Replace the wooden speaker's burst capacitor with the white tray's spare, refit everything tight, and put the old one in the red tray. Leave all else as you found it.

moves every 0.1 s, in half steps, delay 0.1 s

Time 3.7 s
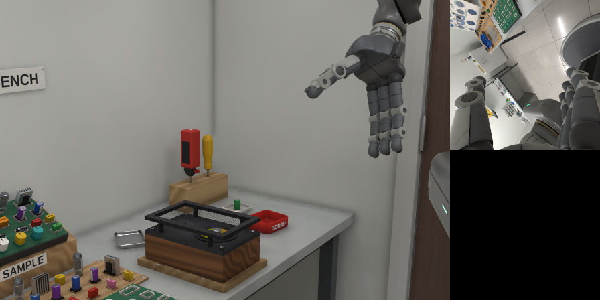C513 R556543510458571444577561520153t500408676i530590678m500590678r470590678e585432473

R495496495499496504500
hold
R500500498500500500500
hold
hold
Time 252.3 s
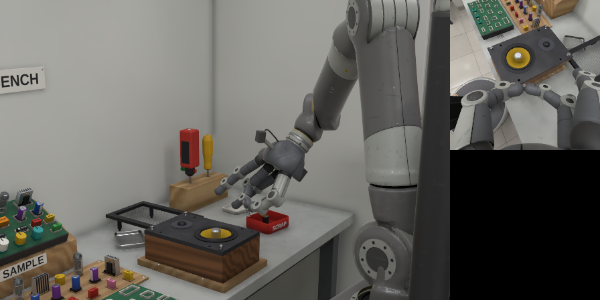C513 R513603556435568465454501589002t500485658i530600673m500510661r470601673e562500499

R511498460478482528500
R506508482487490515500
R501510494
R500508498m500496498r500499500
Rt500502499i500502499m500497499r500502499
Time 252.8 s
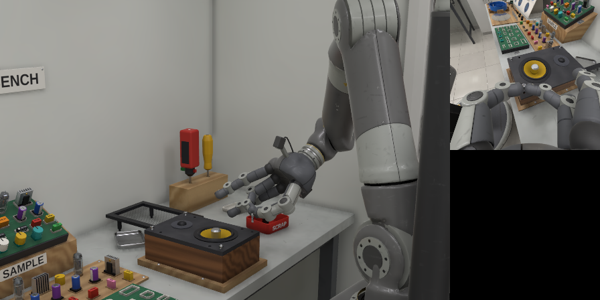C513 R514604550430554454447503584002t500485658i530600673m500510661r470601673e558502507

Ri500506497r500505497
Ri500507496r500507496
Ri500507496m500497498r500506496
Rr500505497
hold
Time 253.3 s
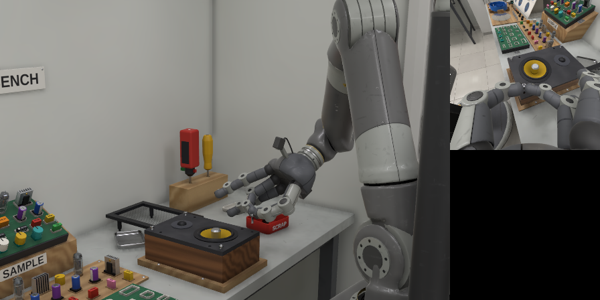C513 R514604550430554454447503584002t500485658i530608669m500510661r470608669e558502507

hold
R500508500
R500514502
R500516502500498500500i500502499r500501500
R500514500
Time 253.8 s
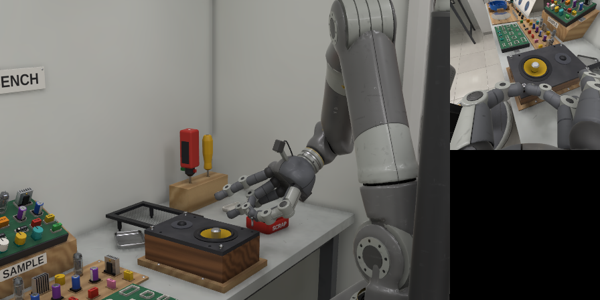C513 R514607550430554453446503584002t500485658i530609669m500510661r470610668e557503509

R500512500
R500508500
R500506500
hold
R502502500
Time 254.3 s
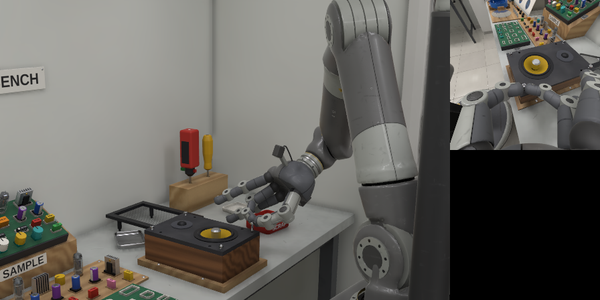C513 R514609550430554453446503584002t500485658i530611668m500510661r470611668e556504511

hold
R500500500
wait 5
R500502500
hold
R500502500
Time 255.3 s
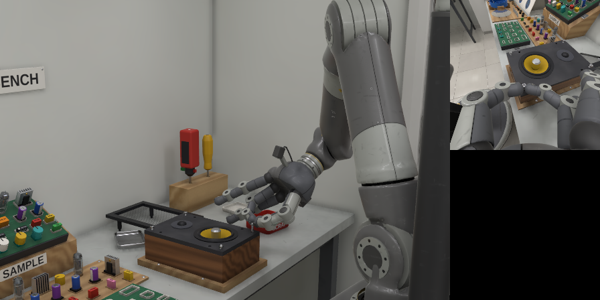C513 R514609550430554453446503584002t500485658i530611668m500510661r470611668e556504511

R500502500
R500504500
R500504500
hold
R500502500
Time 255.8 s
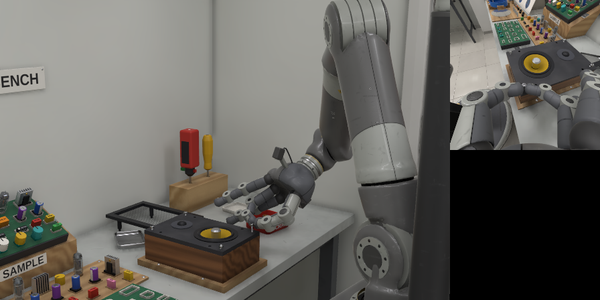C513 R514610550430554453446503584002t500485658i530611668m500510661r470611668e556504511

R500504500
hold
hold
hold
hold
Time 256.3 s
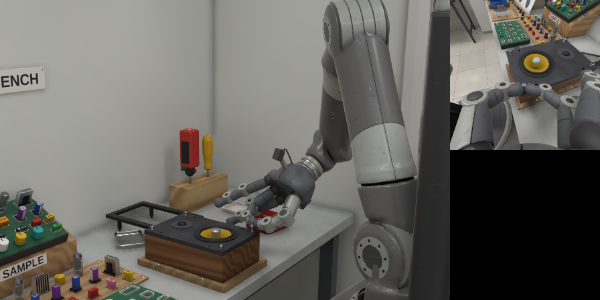C513 R514610550430554453446503584002t500485658i530611668m500510661r470611668e556504512

R500498500
R500496500
hold
R500498498
hold
hold
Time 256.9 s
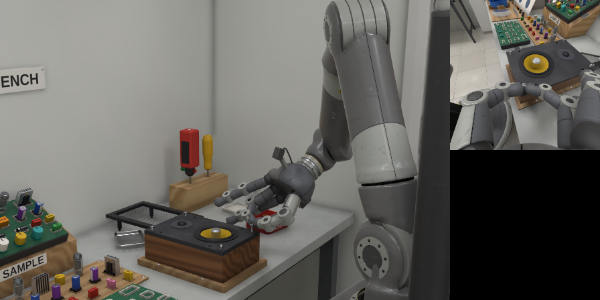C513 R514610550430554453446503584002t500485658i530611668m500510661r470611668e556504511

hold
hold
R500502500
hold
R500502500
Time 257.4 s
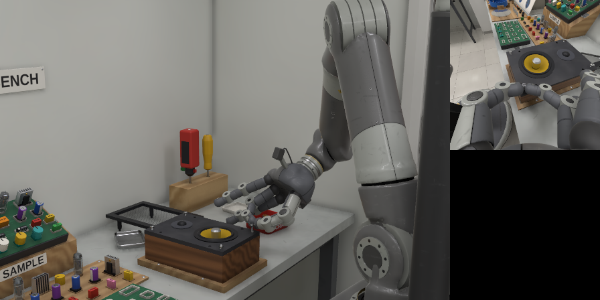C513 R514610550430554453446503584002t500485658i530611668m500510661r470611668e556504511

R500502500
R500502500
R500502500
R500502500
R500502500
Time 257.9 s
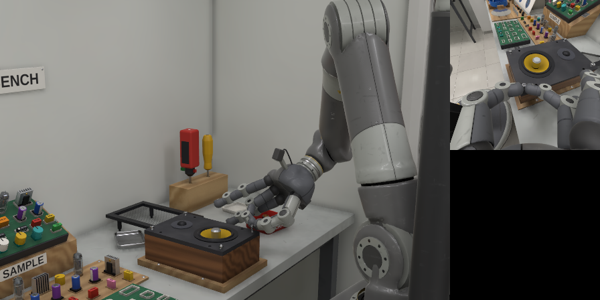C513 R514611550430554453446503584002t500485658i530611668m500510661r470611668e556504512

hold
hold
R500502500
hold
R500502498
R500502498
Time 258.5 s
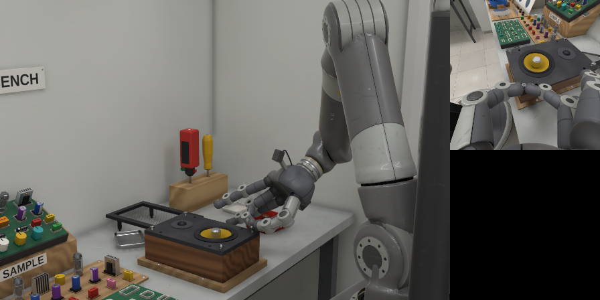C513 R514611550430554453446503584002t500485658i530611668m500510661r470611668e555505512

R500504500
hold
R500502500
hold
hold
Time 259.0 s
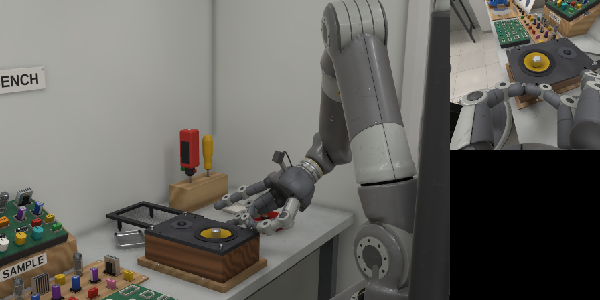C513 R514612550430554453446503584002t500485658i530611668m500510661r470611668e555505513

Rm500498499
Rt500501500m500499500
Rt500499500m500501500
Rt500497500m500502500
Rt500496500m500504500
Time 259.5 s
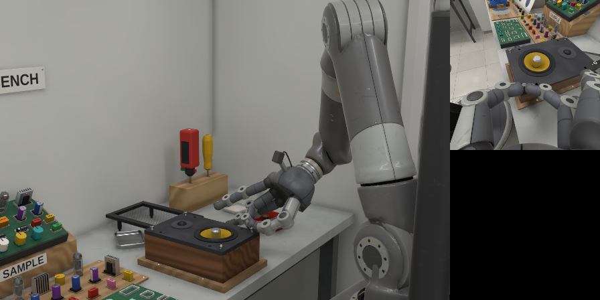C513 R514612550430554453446503584002t500485658i530611668m500510661r470611668e555505513

Rt500495500i500504497m500508500r500505497
Rt500497500i500509493r500509493
Ri500511492m500504499r500510492
Ri500509493r500509493
Ri500506495r500506495
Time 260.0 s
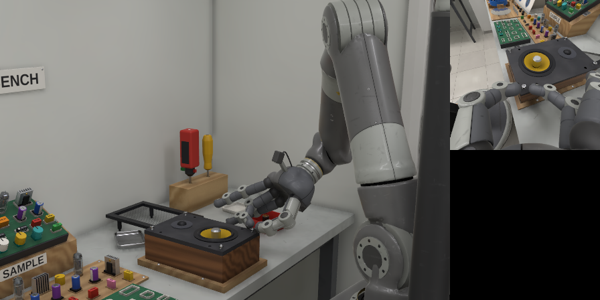C513 R514612550430554453446503584014t500480658i530622660m500517660r470620661e555505513

Rr500504497
R500496500i500503497r500502498
R500492500
R500486500i500504496r500501499
R500480500
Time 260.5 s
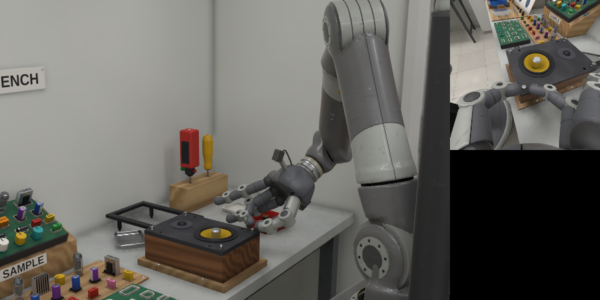C513 R514611550430554453446503584014t500480658i530622660m500517660r470622660e555504512

R500470500r500504496
R500462500r500503497
R500470500
R500482500r500504497
R500490500
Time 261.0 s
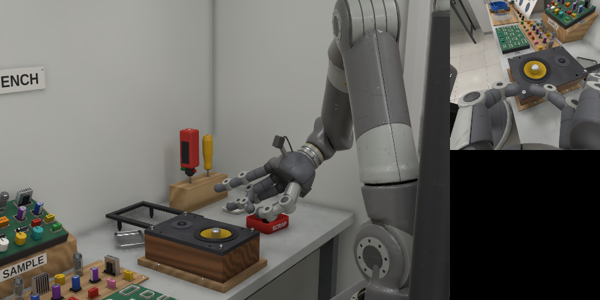C513 R514603550430555453446503584014t500480658i530622660m500517660r470623659e559502506

Rr500502498
R500498498
hold
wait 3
R500482502
R498462507501498498500
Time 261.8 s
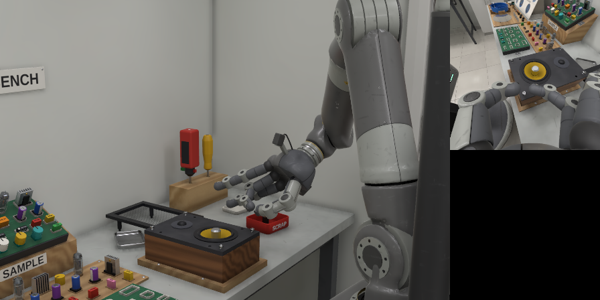C513 R514602550430554453446503584014t500480658i530622660m500517660r470625657e560502505

R487452524507494488500
R477456542513490478500
R466470564520486471500
R459486578525482465500
R456496583528482464500
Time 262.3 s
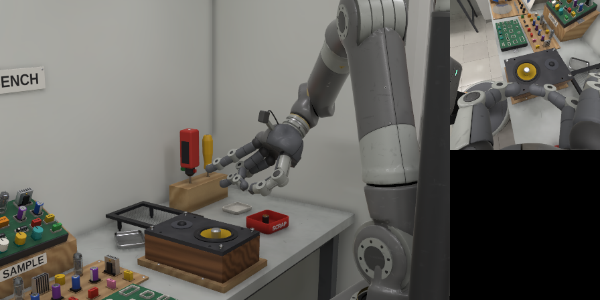C513 R510592559443568454440504580014t500480658i530622660m500517660r470625657e559501502

R457498580531482466500e444518524
R460498575532482470500
R462500567528484473500
R476500545521490483500
R487502524512494491500
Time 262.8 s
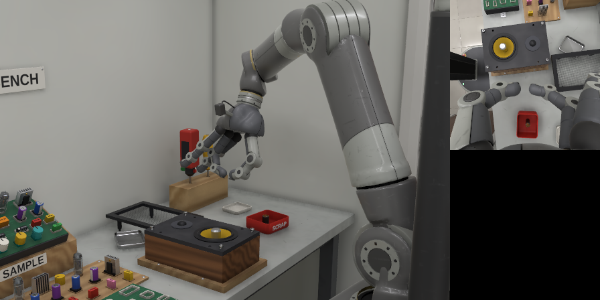C513 R499591581477592470428504569014t500480658i530622660m500517660r470625657e544507510

R496502511
R497500505504498499500
R500500502502500500500
R500500500
hold
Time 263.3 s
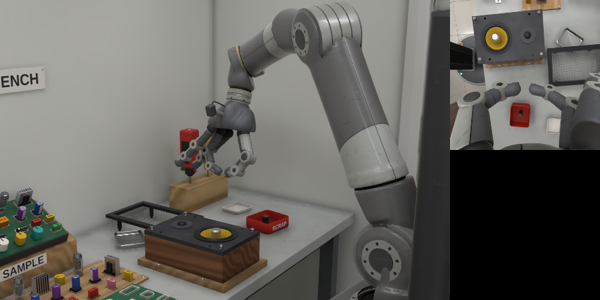C513 R498591584480594473427504568014t500480658i530622660m500517660r470625657e543507510

hold
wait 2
Rm500501500
Rt500492508i500499500m500509508r500495504
Rt500470520i500490508m500531519r500485512
Rt500446521i500478514m500550520r500473518
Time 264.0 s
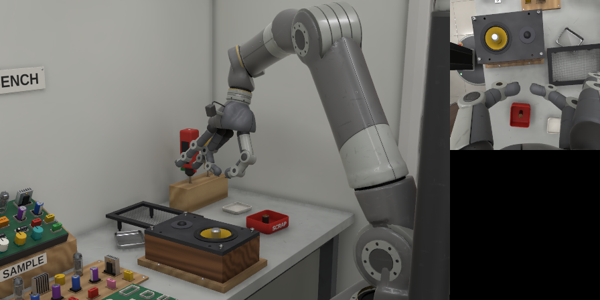C513 R498592584480594473427504568032t500473666i530617664m500527669r470620661e543507510

Rt500439511i500480512m500557510r500471517
Rt500453501i500480509m500540501r500478511
Rt500471495m500521498r500489505
Ri500496500m500513498
Rt500494498
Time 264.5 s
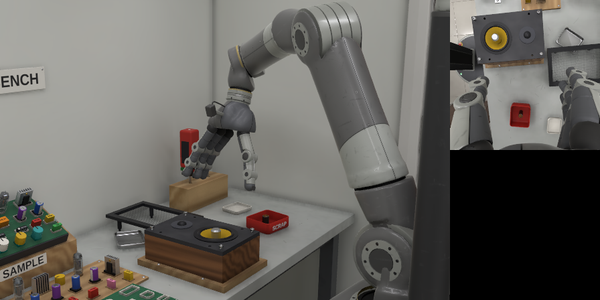C513 R498592584480594473427504568153t500410677i530589679m500586679r470591678e543507510

R499500502501498498500t500502499i500497499m500497499r500495500
R490500519508494492500t500512500i500489500m500489500r500488500
R479500540517490486500i500489500r500488500
R464500564530484478500t500511499i500489499m500490499r500489499
R456500583539480472500t500508499i500489499m500490499r500489499
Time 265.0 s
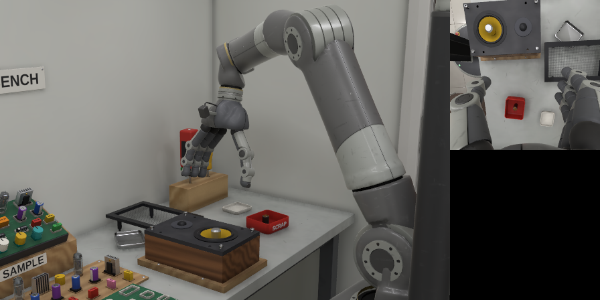C513 R494592593491598484422503563135t500420676i530578678m500578679r470577678e537510513

R452500590544478469500t500507500i500489500m500489500r500489500
R452500592548478470500t500506500i500488500m500488500r500487500
R453500589549476474500t500506500i500487500m500488500r500487500
R453500589550476476500t500507500i500488500m500489500r500488500
R454502593553476479500t500508500i500488500m500488500r500487500
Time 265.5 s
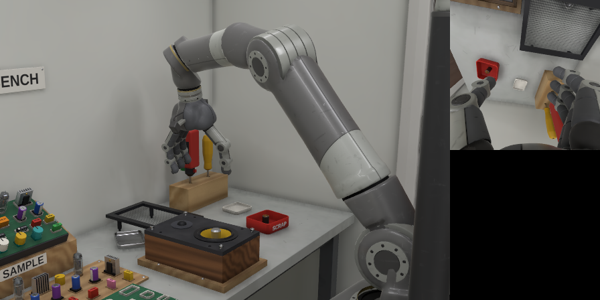C513 R482592618517595527411503546108t500429676i530559678m500560678r470559678e521520515

R454502591553476481500t500509500i500488500m500488500r500487500
R456502584550476484500t500510500i500489500m500489500r500495500e452528481
R463502577546478485500t500511500i500495500m500495500r500495500
R475502551533484490500t500511500i500496500m500496500r500497500
R488500526518492498500t500511500
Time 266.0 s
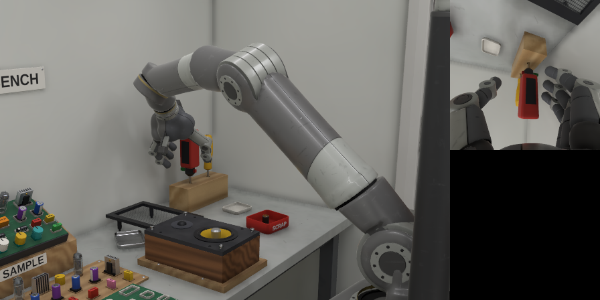C513 R471592640520574564404501529082t500442676i530547678m500548678r470548678e509527512

R498498511508496500500t500504500i500499500m500499500r500500501
R499500504504498499500t500508499i500494499m500493499r500494499
Rt500503500i500499500m500499500r500499500
Rt500504500
Rt500502500
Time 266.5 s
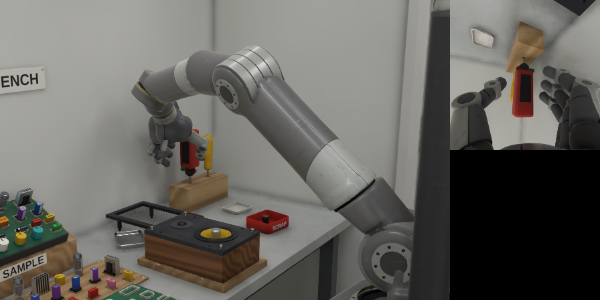C513 R471592641520571568404500528071t500451676i530545678m500545678r470545678e509528512

Ri500502500
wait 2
R506516517
R510534535
R514552548500498500500
R515552552
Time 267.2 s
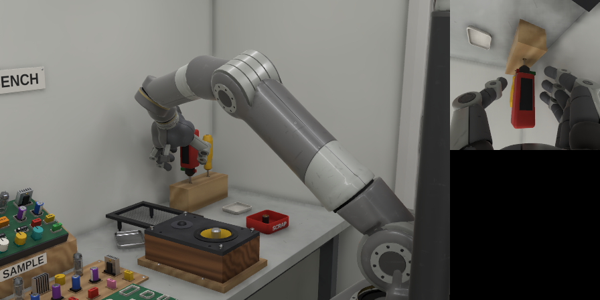C513 R472599648520571568404500527070t500452676i530546678m500545678r470545678e508532517

R518542541
R518528522
R515510503
R517502492
R518500490
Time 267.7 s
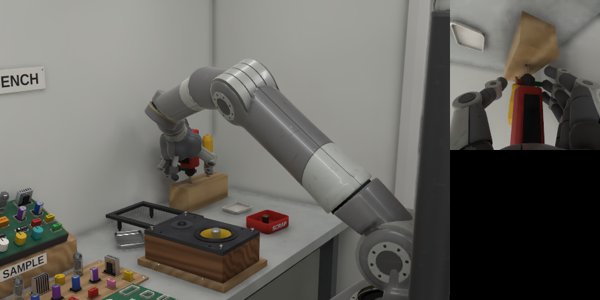C513 R477606653519571568404500527071t500452676i530546678m500546678r470545678e508533520

R518500490
R512500491
R509500494
R500498500
R495498503502498500500
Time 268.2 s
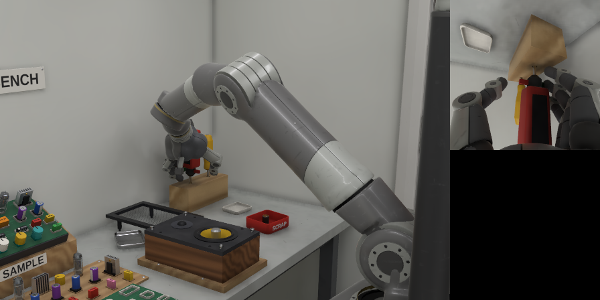C513 R479605651519571568404500527073t500452676i530546678m500547678r470545678e509531518

R488490501502488500500m500497499
R481478496504476499500m500499500
R483472496504464501500
R487474497504454501500
R498482499504448501500
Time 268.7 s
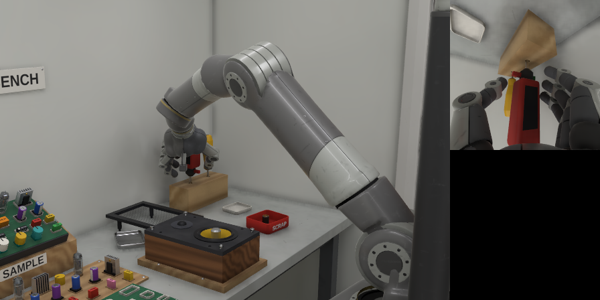C513 R475600651501568573400500501071t500452676i530546678m500545678r470545678e517523516

R504490499502446501500e586452516
R506492501502454501500e579466522
R506494501502466501500e568478525
R504496499500472502500
R504496501500476500500
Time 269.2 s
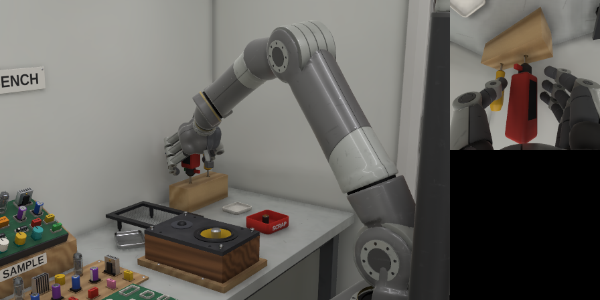C513 R475598651473566570407500463071t500452676i530546678m500545678r470545678e537515522

R505496503500476500500
R502498501500474502500
R505498503500476502500e564500534
R504496501500476502500
R502498500500476502500
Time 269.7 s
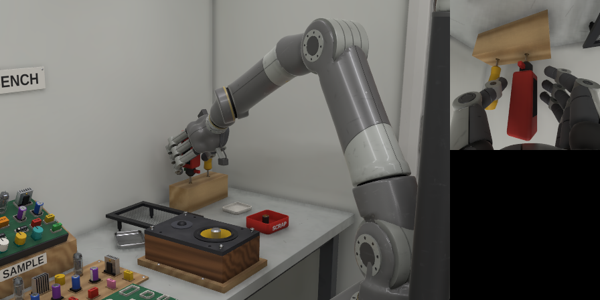C513 R476597651458566562417501444071t500452676i530546678m500545678r470545678e553514530

R507498502500476502500
R505496503500474502500
R502496501499470502500
R505496503500464502500
R507494504500466502500
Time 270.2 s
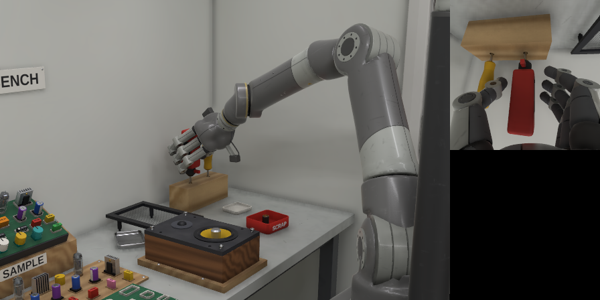C513 R476596651442565550435501424071t500452676i530546678m500545678r470545678e572520541

R505496503500476502500
R500500500500486502500
R500502500499492502500
hold
R500500500
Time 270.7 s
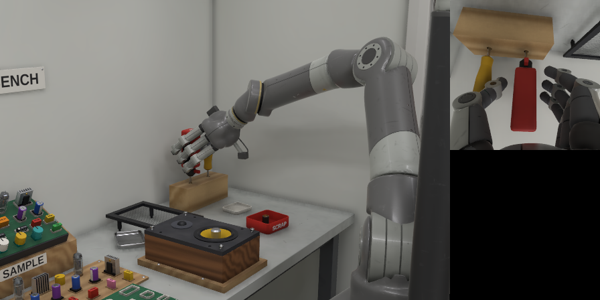C513 R477596651435564541446500416071t500452676i530546678m500545678r470545678e580525547

hold
hold
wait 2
Rt500506500i500494500m500494500r500494500
Rt500512500i500488500m500488500r500488500
Rt500512500i500488500m500488500r500488500
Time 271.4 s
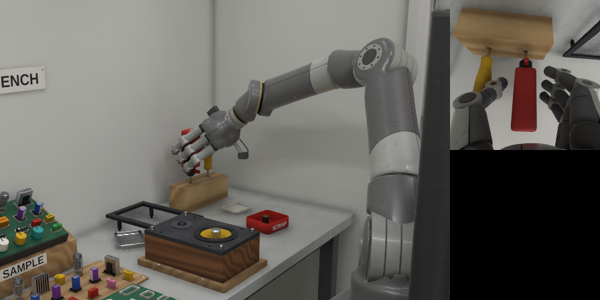C513 R477596651435564541446500416062t500456676i530541678m500541678r470541678e580525547

Rt500512500i500488500m500488500r500488500
Rt500512500i500489500m500489500r500489500
Rt500507498i500497499m500496499r500497499
Rt500519494i500491498m500490497r500491497
Rt500532486i500484495m500483494r500484495
Rt500538482i500480494m500479493r500480494
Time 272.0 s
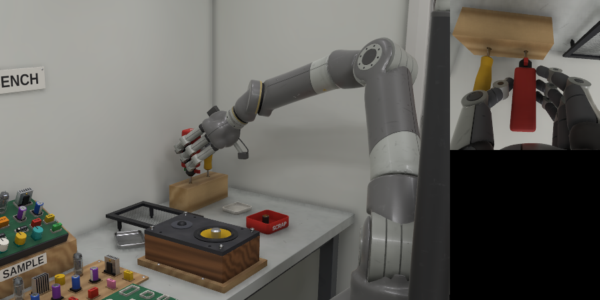C513 R477596651435564541446500416037t500469675i530529677m500529678r470529677e580525547

Rr500480494
R502492500t500537483i500478493m500477493r500479493
R502472500
R502446500502500500500
R501418498
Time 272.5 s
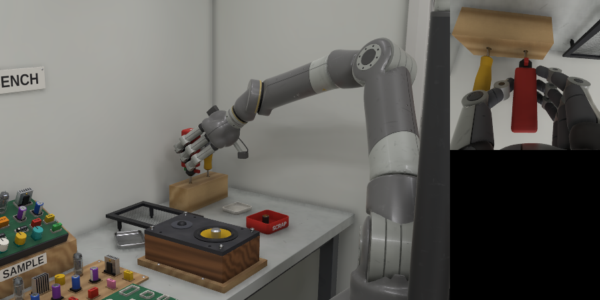C513 R477592651435564541446500416035t500470674i530529677m500529678r470528677e579524545

R499412496e482472469
R499428488500506500500e481466461
R497450470500516500500e484458448
R498476447500528500500e477444423
R497488429500538500500e459436397
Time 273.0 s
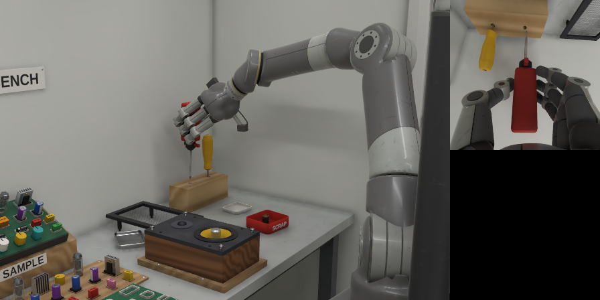C513 R477575647439564547439500421035t500470674i530529677m500529678r470528677e574513532

R497492427500538500500e446442394
R498492439500532498500e449458407
R500494449500530498500e457470424
R498494449500530500500e468478434
R497494445500528500500e476484442
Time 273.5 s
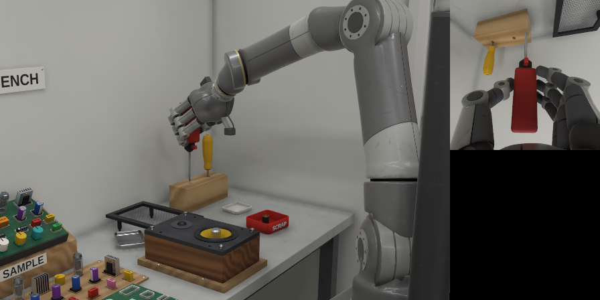C513 R477574630457564563417500444035t500470674i530529677m500529678r470528677e562502508

R498494447498528499500
R498494449498530499500
R496494448500530500500
R497494437500536500500
R497492418498546500500
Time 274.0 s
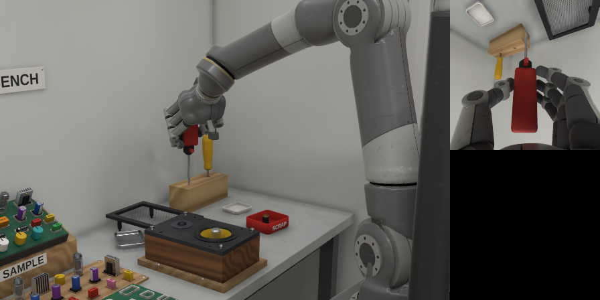C513 R476572616475565572405499469035t500470674i530529677m500529678r470528677e559500496

R494490407500554500500
R494490405500556500500
R492492407500554500500
R492494407498554499500
R493494409498554499500
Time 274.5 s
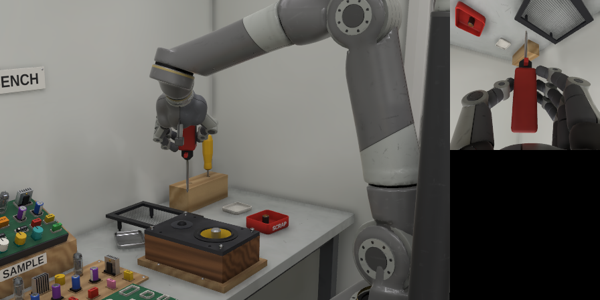C513 R476570591511564576401497517035t500470674i530529677m500529678r470528677e551501494

R493500419498548499500
R497506435498538499500
R499512461498522499500
R499516486
R500512498500502500500
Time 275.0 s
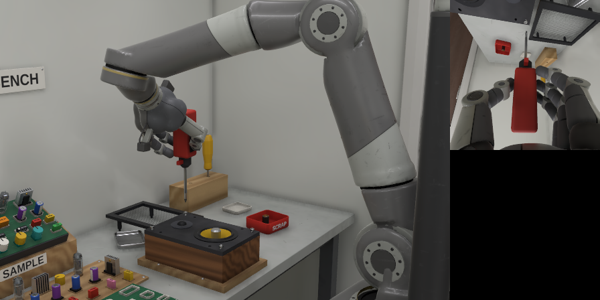C513 R475570575534565568412498547035t500470674i530529677m500529678r470528677e543503497

R500508500500502500500
hold
hold
hold
hold
hold
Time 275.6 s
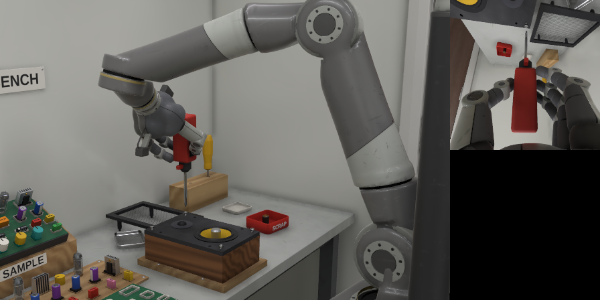C513 R475572575536565567413498548035t500470674i530529677m500529678r470528677e542504497

R501506498
R501512496
R500514498
R500514498
R501516498
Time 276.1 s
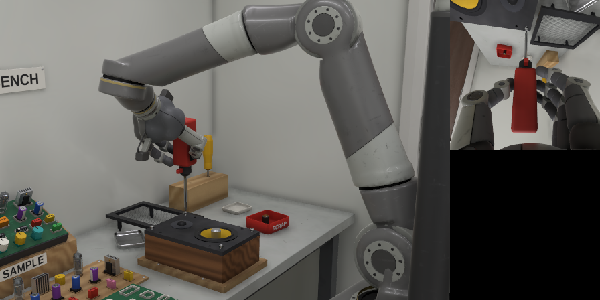C513 R475575574536565567413498548035t500470674i530529677m500529678r470528677e541504498

R502516500
R500516500
hold
hold
R502516501
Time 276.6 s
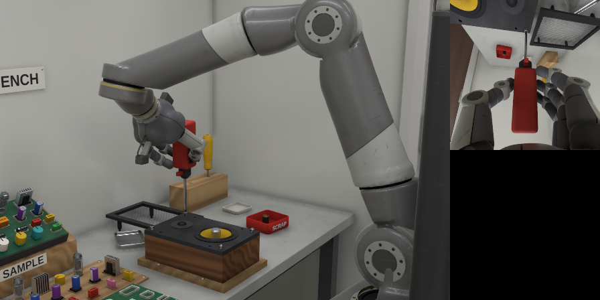C513 R475576574535565568412497548035t500470674i530529677m500529678r470528677e541504498

hold
hold
hold
hold
R500516502
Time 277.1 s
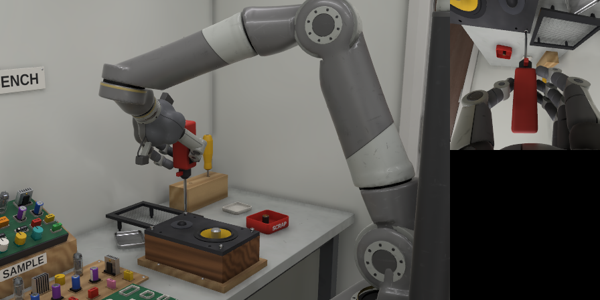C513 R475576574535565568412497548035t500470674i530529677m500529678r470528677e541504498

hold
hold
R502516501
hold
hold
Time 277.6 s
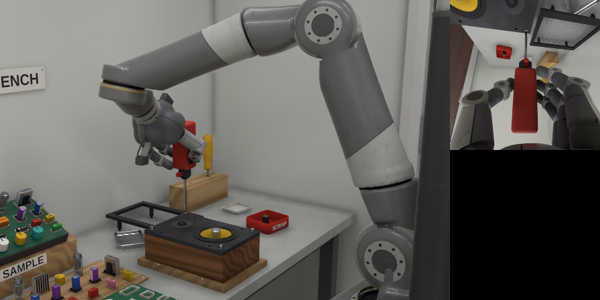C513 R475576574535565568412497548035t500470674i530529677m500529678r470528677e541504498

hold
hold
hold
hold
R502516501
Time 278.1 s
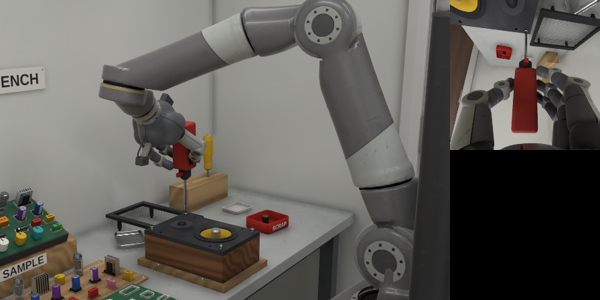C513 R475576574535565568412497548035t500470674i530529677m500529678r470528677e541504498

hold
hold
R500514502
hold
hold
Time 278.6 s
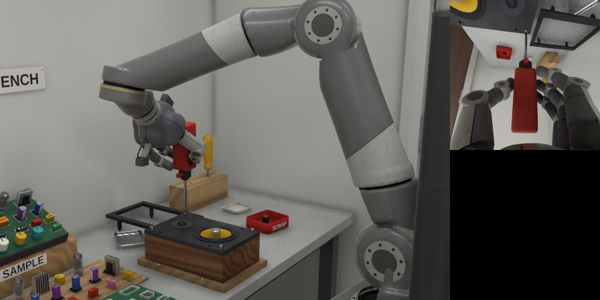C513 R475577574535565568412497548035t500470674i530529677m500529678r470528677e541504498

hold
hold
hold
hold
hold
